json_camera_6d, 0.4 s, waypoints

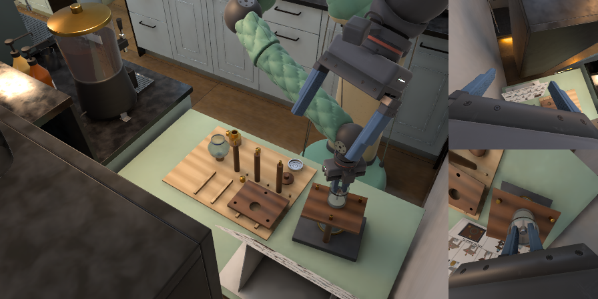R 348 118 1179, 7 69 72, 99 -15 5, 20. L 147 -30 562, -44 82 38, -49 -56 67, 110. Camera 1164, -7 -69 -72
{"right": {"position": [0.348, 0.118, 1.179], "rotation": [-0.141, -0.706, 0.694, 0.988, -0.150, 0.048], "gripper": 0.020}, "left": {"position": [0.147, -0.030, 0.562], "rotation": [-0.758, -0.109, -0.643, -0.486, -0.564, 0.668], "gripper": 0.110}}

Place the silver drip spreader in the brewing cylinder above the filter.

{"right": {"position": [0.340, 0.082, 1.169], "rotation": [-0.148, -0.703, 0.695, 0.987, -0.150, 0.059], "gripper": 0.030}, "left": {"position": [0.147, -0.031, 0.561], "rotation": [-0.757, -0.099, -0.646, -0.491, -0.567, 0.662], "gripper": 0.110}}
